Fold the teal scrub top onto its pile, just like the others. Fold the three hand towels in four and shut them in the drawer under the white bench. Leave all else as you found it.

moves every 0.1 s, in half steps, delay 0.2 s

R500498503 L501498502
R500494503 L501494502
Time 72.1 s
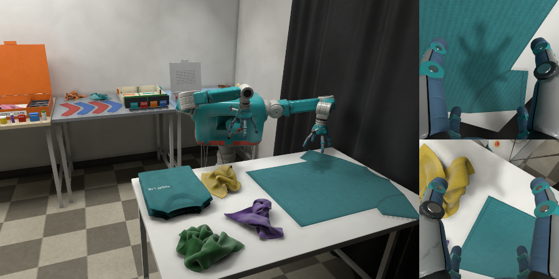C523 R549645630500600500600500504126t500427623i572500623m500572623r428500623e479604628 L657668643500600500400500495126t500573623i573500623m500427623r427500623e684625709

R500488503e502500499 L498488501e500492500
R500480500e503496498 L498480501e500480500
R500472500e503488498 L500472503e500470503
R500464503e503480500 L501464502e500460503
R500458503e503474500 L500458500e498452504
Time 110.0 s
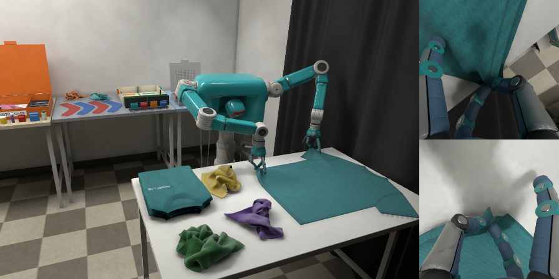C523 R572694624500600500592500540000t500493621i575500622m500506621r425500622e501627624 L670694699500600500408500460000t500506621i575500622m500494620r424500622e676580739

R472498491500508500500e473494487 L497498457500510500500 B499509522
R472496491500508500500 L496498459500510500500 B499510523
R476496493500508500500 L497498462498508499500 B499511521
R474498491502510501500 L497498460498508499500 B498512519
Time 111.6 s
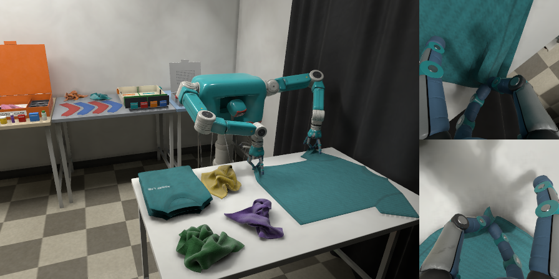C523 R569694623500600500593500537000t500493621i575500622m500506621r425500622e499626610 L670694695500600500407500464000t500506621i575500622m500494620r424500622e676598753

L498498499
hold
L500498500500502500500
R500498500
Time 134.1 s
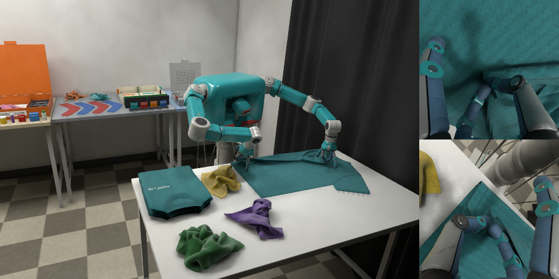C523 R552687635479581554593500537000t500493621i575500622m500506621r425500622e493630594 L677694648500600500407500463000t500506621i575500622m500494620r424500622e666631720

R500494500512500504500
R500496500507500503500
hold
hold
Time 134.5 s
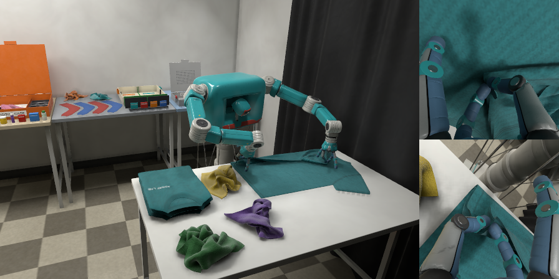C523 R552686635477576560593500537000t500493621i575500622m500506621r425500622e494632595 L677694648500600500407500463000t500506621i575500622m500494620r424500622e666631719

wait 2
Lm500526479
R500498500t500510492i505500498m500482486r495500498 L500496500t500491492i505500497m500516487r496500498
R499498498t500489500i512500494m500507499r488500494 Lt500512500i512500494m500493499r489500494
Rt500475502i516500490m500527502r484500490 L499498498t500524503i519500488m500473503r483500489
R499496498t500475503i513500491m500533503r487500491 L500498497t500530503m500467504r485500490
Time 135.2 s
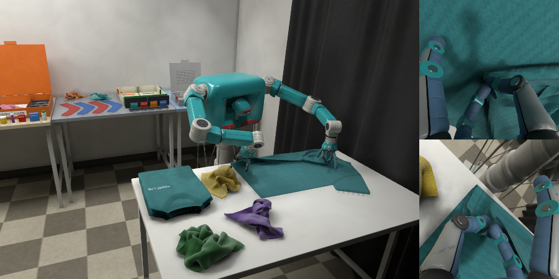C523 R552686635476576560593500537001t500492621i578500621m500506621r422500621e494632595 L677694648500600500407500463000t500506620i577500621m500494620r422500621e666631719

R502498499t500478502 Li509500492m500473504r489500492
R502498499t500490501i506500495m500513501r494500495 L500496500t500511500m500487501
R500498500i505500496 L500496500i503500497
R500496497497500500500t500499500 L502496496
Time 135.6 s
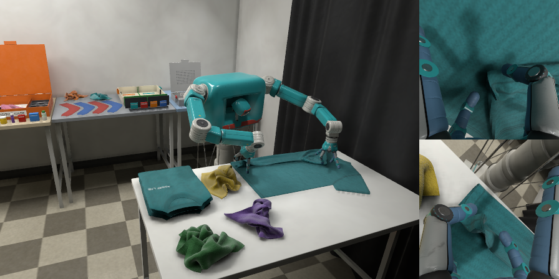C523 R552687634477576560593500537059t500464623i590500614m500536623r410500614e494632595 L677694647500600500407500463058t500536623i593500612m500464623r405500610e666631718

R503494493 L501496492i503500497
R504494488494500499500i503500497r497500497 L502496486
R504494485493500497500r497500497 L506496484
R506492481492500496500i502500498e501482494 L508494480i506500495
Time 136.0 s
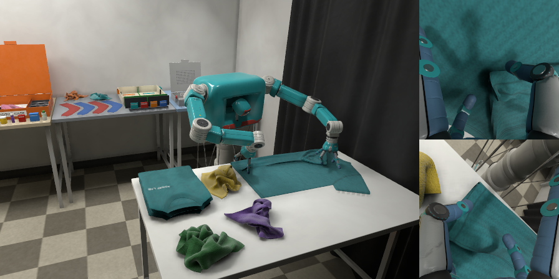C523 R553686633477577559593500537060t500463623i594500611m500537623r408500612e495631595 L678694646500600500407500463060t500537623i592500612m500464623r404500609e665631716

R508490477489500495500r495500496 L508490480
R510488476481500494500i502500498 L506488484
R510488476473500490500 L504488488i502500498
R508488477471500486500 L502486489
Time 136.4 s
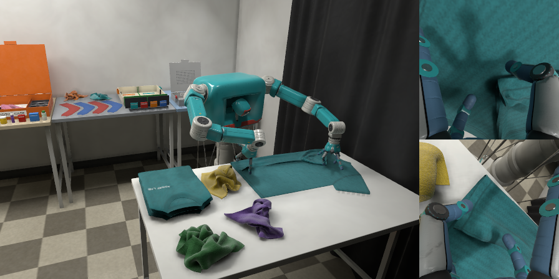C523 R554685628479582553593500537060t500463623i593500611m500537623r407500612e495627594 L679693642500600500407500463060t500537623i595500609m500464623r404500609e662630711

R507488478471500486500i502500498 L501482492
R507488478470500489500i502500498 L500480493
R507488478470500489500 L500478493i502500498
R508488477469500488500i502500498 L498476494
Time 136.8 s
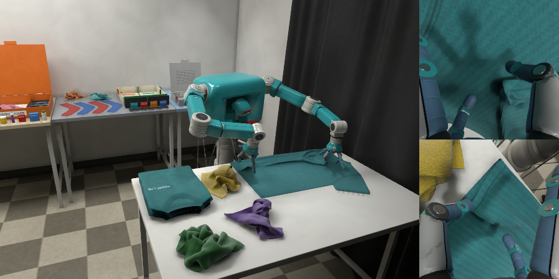C523 R556683622487593534593500537060t500463623i592500612m500537623r404500609e493622592 L680691639500600500407500463060t500537623i595500610m500464623r404500609e661628709

R507488478469500488500 L498474497
R506490481473500490500 L499474498
R506490484477500492500 L499476498
R504492488483500493500 L497482500
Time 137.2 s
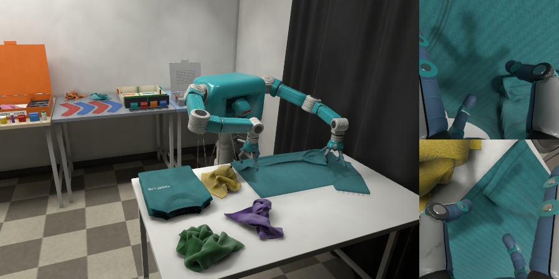C523 R558681617495599512593500537060t500463623i590500614m500537623r404500609e492617592 L680686638500600500407500463060t500537623i595500610m500464623r404500609e662626708

R501494492487500495500 L497486500
L498490501
hold
R498496501
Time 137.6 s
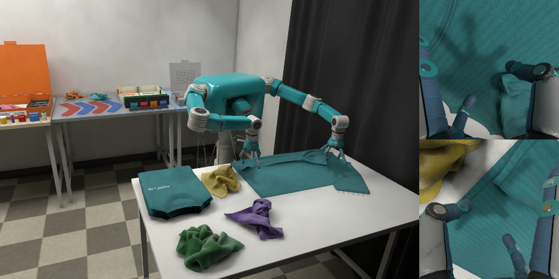C523 R559681614500600500593500537060t500463623i590500614m500537623r404500609e492616591 L680683637500600500407500463060t500537623i595500610m500464623r404500609e662625708

hold
L500498503
L499498508500502500500
L498498514500504500500
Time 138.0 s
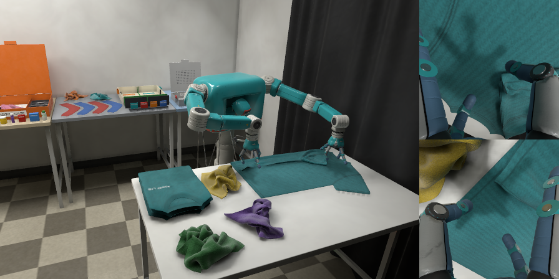C523 R559680614500600500593500537060t500463623i590500614m500537623r404500609e492616591 L680683637500600500407500463060t500537623i595500610m500464623r404500609e662625708

L496496522500508500500
L494496529500512500500e519496531
L494498536500514500500
L492498540500516500500
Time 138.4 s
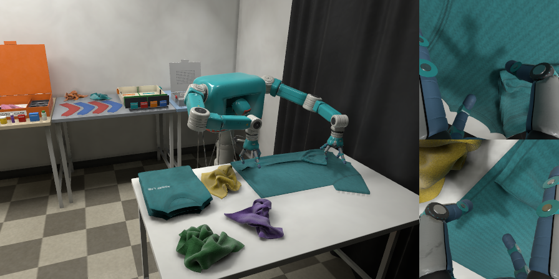C523 R559680614500600500593500537060t500463623i590500614m500537623r404500609e492616591 L679683641500600500405500467060t500537623i595500610m500464623r404500609e665625713

L491498543500518500500
L493498542500518500500
L492498540500520500500
L490500541501520502500
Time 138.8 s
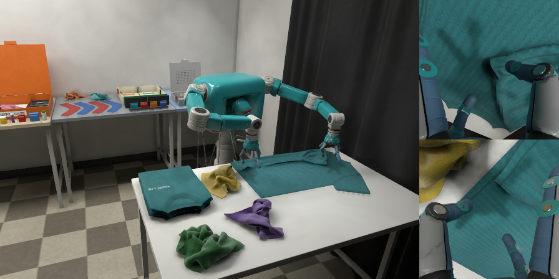C523 R559680614500600500593500537060t500463623i590500614m500537623r404500609e492616591 L678683649501600500402501479060t500537623i595500610m500464623r404500609e669625722

L490500541501522502500
L490500541500524500500
L490500541500526500500
L490502541500528500500
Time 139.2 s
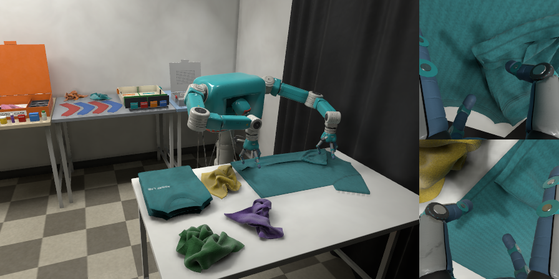C523 R559680614500600500593500537060t500463623i590500614m500537623r404500609e492616591 L676684658500600500400500495060t500537623i595500610m500464623r404500609e672625731

L489504537500530500500
L488506535500532500500
L489506530500534500500
L493508525501534502500
